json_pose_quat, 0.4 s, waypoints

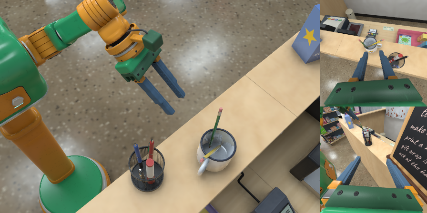R 322 -208 207, 48 77 -42, 79 -59 -18, 80. L 462 273 223, 62 23 -75, 31 -95 -3, 34. Camera 679 31 753, -37 35 -86, 66 75 2
{"right": {"position": [0.322, -0.208, 0.207], "rotation": [0.309, -0.773, -0.334, -0.442], "gripper": 0.080}, "left": {"position": [0.462, 0.273, 0.223], "rotation": [0.072, -0.924, -0.143, -0.348], "gripper": 0.034}}

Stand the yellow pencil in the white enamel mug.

{"right": {"position": [0.323, -0.207, 0.207], "rotation": [0.308, -0.773, -0.333, -0.442]}, "left": {"position": [0.430, 0.261, 0.227], "rotation": [0.062, -0.924, -0.166, -0.339]}}
